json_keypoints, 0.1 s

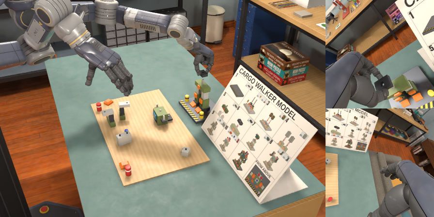R 483 -61 411, 0 0 -100, 100 0 0, 96, tips 15 -12 123, 21 106 124, 4 106 125, -13 107 122, -28 104 102. L 674 446 194, -1 0 -100, -78 -62 1, 11, tips 15 -29 124, 15 -64 125, 7 -45 63, -10 -43 56, -22 -42 51. Base. Camera 828 -809 914, -20 78 -59, 97 25 -1
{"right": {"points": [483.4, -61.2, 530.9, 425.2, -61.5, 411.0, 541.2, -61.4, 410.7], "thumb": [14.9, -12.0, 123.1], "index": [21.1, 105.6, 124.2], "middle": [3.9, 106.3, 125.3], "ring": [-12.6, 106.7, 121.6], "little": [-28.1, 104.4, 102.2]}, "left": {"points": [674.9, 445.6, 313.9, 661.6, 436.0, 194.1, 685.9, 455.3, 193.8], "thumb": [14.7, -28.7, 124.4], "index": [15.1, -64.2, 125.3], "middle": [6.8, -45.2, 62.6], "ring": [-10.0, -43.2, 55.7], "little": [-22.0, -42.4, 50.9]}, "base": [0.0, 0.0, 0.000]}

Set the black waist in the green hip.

{"right": {"points": [483.3, -61.0, 531.0, 425.0, -61.4, 411.1, 541.0, -61.3, 410.8]}, "left": {"points": [676.9, 446.5, 300.2, 668.7, 440.6, 180.2, 684.6, 452.7, 180.2], "thumb": [16.0, -44.5, 119.8], "index": [17.4, -49.4, 120.6], "middle": [6.8, -44.9, 62.8], "ring": [-10.3, -42.6, 56.0], "little": [-21.4, -42.0, 51.2]}, "base": [0.1, 0.1, 0.000]}
